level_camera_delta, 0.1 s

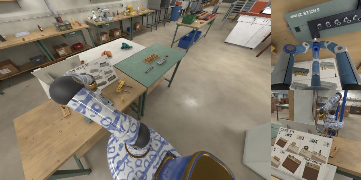R -323 665 459, -5 100 7, -100 -4 -8, 14, tips 0 -16 146, 14 8 146, -11 7 145. Base. Camera 761, 0 76 65, 100 0 0

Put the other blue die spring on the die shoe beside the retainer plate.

R502509500498500498486t500508497i490494495m507494496 B500500500
